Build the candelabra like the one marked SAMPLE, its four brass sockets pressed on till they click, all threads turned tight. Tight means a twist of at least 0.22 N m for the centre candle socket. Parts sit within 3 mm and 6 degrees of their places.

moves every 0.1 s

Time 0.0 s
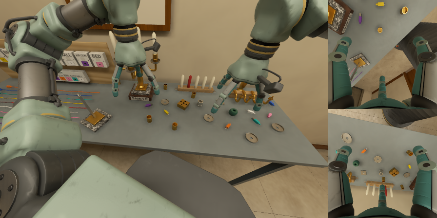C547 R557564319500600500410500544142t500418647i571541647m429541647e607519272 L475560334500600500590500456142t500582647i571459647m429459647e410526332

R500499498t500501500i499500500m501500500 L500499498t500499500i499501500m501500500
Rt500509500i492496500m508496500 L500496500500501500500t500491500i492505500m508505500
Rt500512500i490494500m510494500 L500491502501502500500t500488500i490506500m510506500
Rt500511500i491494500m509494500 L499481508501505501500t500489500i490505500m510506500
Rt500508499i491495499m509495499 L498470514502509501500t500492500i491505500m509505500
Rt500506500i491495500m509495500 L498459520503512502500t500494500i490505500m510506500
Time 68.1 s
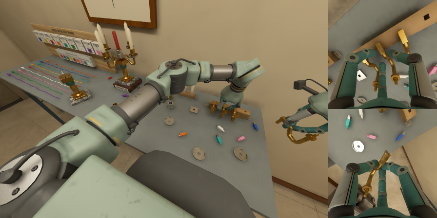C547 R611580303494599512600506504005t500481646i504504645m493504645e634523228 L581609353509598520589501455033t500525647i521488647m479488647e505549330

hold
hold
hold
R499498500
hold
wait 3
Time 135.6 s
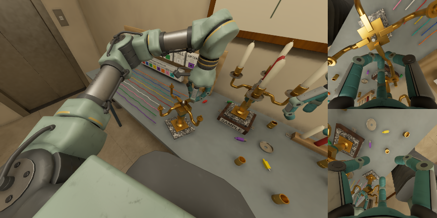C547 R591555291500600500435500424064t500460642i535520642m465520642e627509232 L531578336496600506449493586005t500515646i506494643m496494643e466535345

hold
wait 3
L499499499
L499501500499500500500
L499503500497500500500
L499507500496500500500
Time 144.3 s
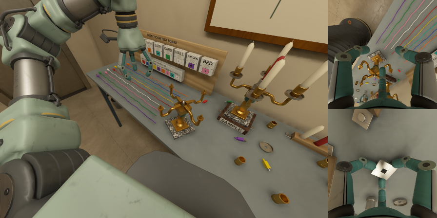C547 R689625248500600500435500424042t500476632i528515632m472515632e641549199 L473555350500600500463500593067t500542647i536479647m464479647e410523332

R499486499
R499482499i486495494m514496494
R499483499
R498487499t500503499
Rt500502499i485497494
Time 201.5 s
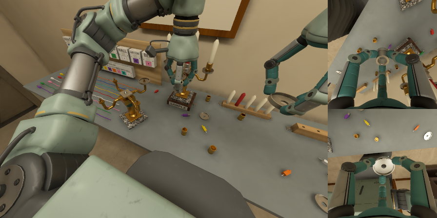C547 R559535289500600500547500412048t500473647i529517646m470518646e615499249 L512555330500600500426500568026t500521646i517490647m481489646e451522341

B493569500
Ri488493496m511495497 B493570500
B493571500
B493571500
B493570500
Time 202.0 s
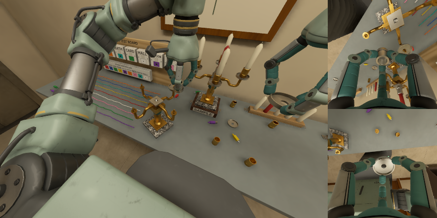C547 R559535289500600500547500412048t500472647i529516646m470518646e616499248 L512555330500600500426500568026t500521646i517490647m481489646e452522341

B493568500
B493566499
B493563500
B494559500
B495554500
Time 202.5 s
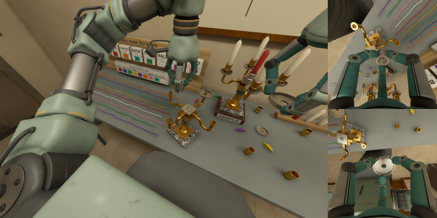C547 R559535289500600500547500412048t500472647i529516646m470518646e615499249 L513555330500600500426500568026t500521646i517490647m481489646e452522341

B495549499
B495543500
B496536500
B497529500
B498522500
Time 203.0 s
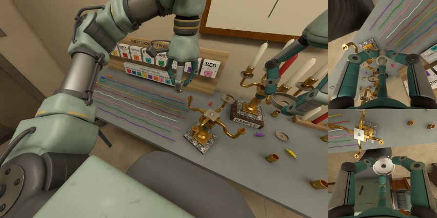C547 R560535289500600500547500412048t500472647i529516646m470518646e614499249 L513555330500600500426500568026t500521646i517490647m481489646e451522342

B499515500
B499507500
hold
hold
hold
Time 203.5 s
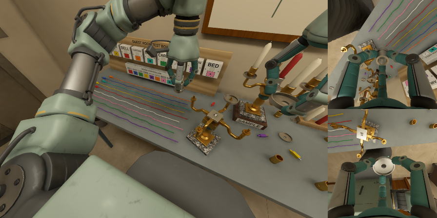C547 R560535289500600500547500412048t500472647i529516646m470518646e612499250 L513555330500600500426500568026t500521646i517490647m481489646e449522342

hold
hold
R494502504i487495496 L491499498
R490507509 L482498496
R482514519 L466498492
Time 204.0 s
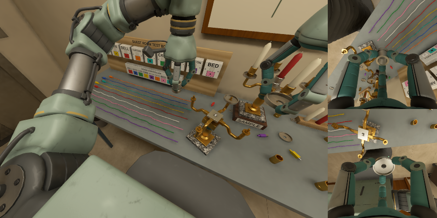C547 R558536291500600500547500412048t500473647i529517646m470518646e611500251 L510555330500600500426500568026t500521646i517490647m481489646e447522342

R473521528 L450498490
R466527537 L439499488
R461531542 L436499488e439502487
R459533544 L446499489e447500486
R459534544 L460499491
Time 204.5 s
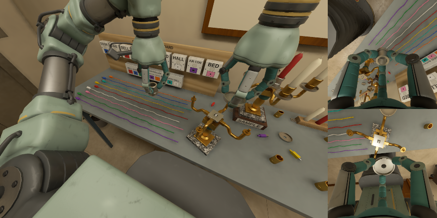C547 R545548306501600500547499412048t500473647i529517646m470518646e602505267 L488555326501600500426500568026t500521646i517490647m481489646e427524339

R460535544 L478499493
R462535544 L491498496
R463534542
R466531538
R472525530
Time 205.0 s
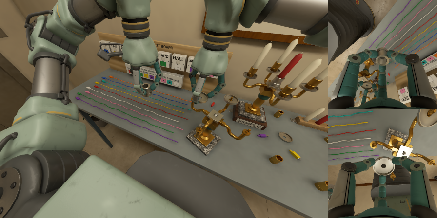C547 R529562324500600499547499412048t500473647i529517646m470518646e587513282 L484555325500600500426500568026t500521646i517490647m481489646e421524337

R479518521
R488510512
hold
hold
hold
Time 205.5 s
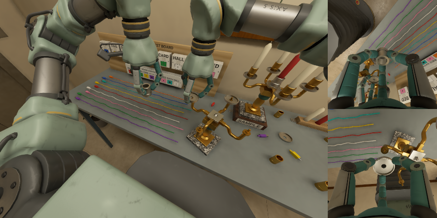C547 R525566328500600500547500412048t500473647i529517646m470518646e581516287 L484555325500600500426500568026t500521646i517490647m481489646e422524337

hold
hold
R502499501
R505500504
R510501510
R513502514500500499500
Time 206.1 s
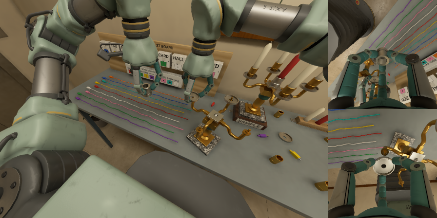C547 R526566330500600500547500412048t500473647i529517646m470518646e581516287 L484555325500600500426500568026t500521646i517490647m481489646e421524337

R513504514
R510506511501500499500
R506508506
R503509502
R502510500
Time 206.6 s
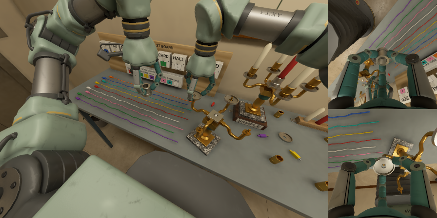C547 R530569335501600500547500412048t500473647i529517646m470518646e581518287 L484555325500600500426500568026t500521646i517490647m481489646e421524337

R501510499
R501509498
R500507498
R500504497
R499502497
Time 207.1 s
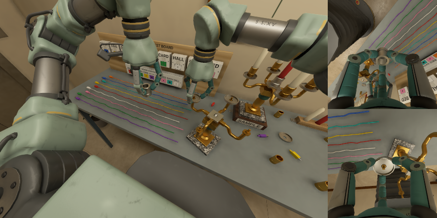C547 R530573335501600501547500412048t500473647i529517646m470518646e582520288 L484555325500600500426500568026t500521646i517490647m481489646e421524337

Re499507503
R498500496
Ri489494497m510494497
hold
hold
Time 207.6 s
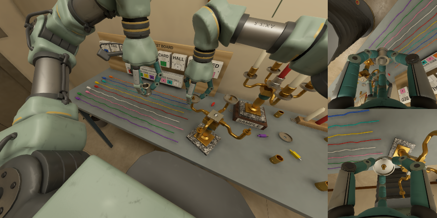C547 R529573334501600501547500412048t500472647i529516646m470517646e582521288 L484555325500600500426500568026t500521646i517490647m481489646e421524337

hold
Rt500504499i494497499m505497499
Rt500501500i499500500m500500501
Rt500499500i501501500m499501500
Rt500497500i502502500m498501500
Rt500496500i503502500m497502500
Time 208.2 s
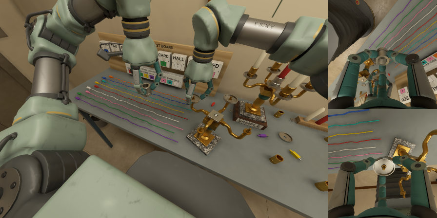C547 R529573334501600500547500412052t500470647i531518647m468518646e582521288 L484555325500600500426500568026t500521646i517490647m481489646e421524337

Rt500488500i507504500m493504500
Rt500489500m493504500
Ri503502500m496502500
Rm501500500
Rm502499500
R501498499m501499500
R501497499
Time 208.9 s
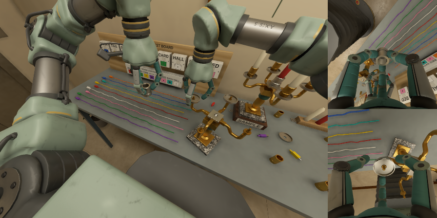C547 R529573334501600501547500412068t500458647i536521647m464521646e582521288 L484555325500600500426500568026t500521646i517490647m481489646e421524337

R502492498
R505483495
R513475490t500506499i493496500m507496500 L503499497
R526469483i491495500m510495500 L509499495
R540469474i496498500m509495500 L522499490
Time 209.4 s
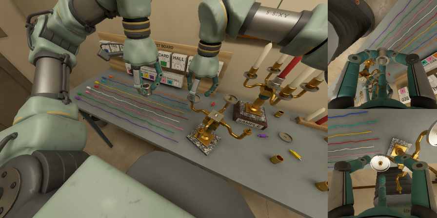C547 R533567332501600501547500412058t500462646i532518647m468518647e585517285 L485555325500600500426500568026t500521646i517490647m481489646e423524337

R552473467t500505500i495497500m504498500 L538500485
R560480462m502499500 L552500480
R564487460t500504500 L562501476
R566493459i496498499m504497499 L567502476
R565496459t500505499i492496498m508495498 L570504478t500492497i490509494
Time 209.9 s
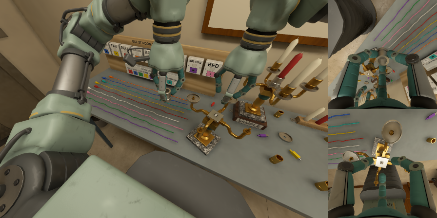C547 R555559319501600501547500412046t500468646i527515647m473516646e604512270 L504556318500600500427500568026t500521646i517490647m481489646e444522342

R565498458499500500500t500501500i498499500m502499500 L571506484
R565499458i502501501m498502501 L572507490
R565502459 L573508496
R563506460 L573509500
R561514461 L570510502i489507495
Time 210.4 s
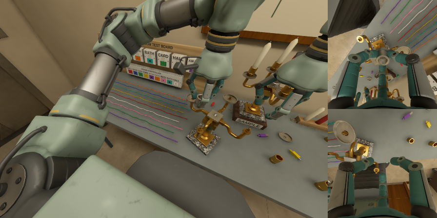C547 R581560303501600501547500412045t500469646i526515647m474515647e623514249 L532559315500600500426500568026t500521647i518491646m482489646e471522340

R558523463m499500500 L565512502
R556531464500500500500 L553513502
R555536465 L537513501
R554538465 L521510501
R554539466
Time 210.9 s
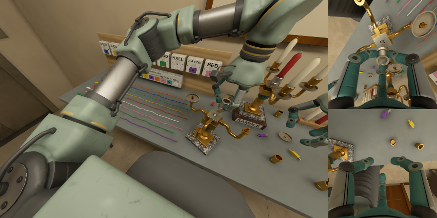C547 R604572289500600501547501412045t500469646i526515647m473515647e634524227 L552564316499600500426500568026t500521647i518490647m482489646e487524335

R553539466 L502502500
R553539466
R554540466
R554540465
R554539466
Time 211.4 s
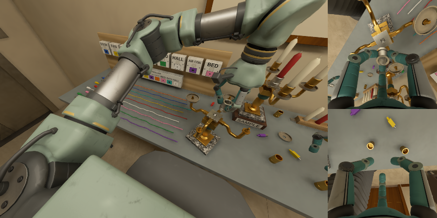C547 R626588276500600501547501412045t500469646i526515647m473515647e639536207 L553565316500600500426500568026t500521647i518490647m482489646e488524335

R552538467
R545533471
R535525477
R523516485
R511507492
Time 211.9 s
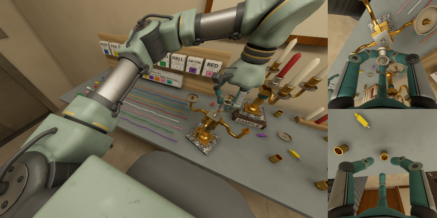C547 R643601266500600501547501412045t500469646i526515647m473515647e639544195 L553565316500600500426500568026t500521647i518490647m482489646e488525336

R504502496
hold
L498498499
L498498499
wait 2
R498498501 L497498500
R497497501
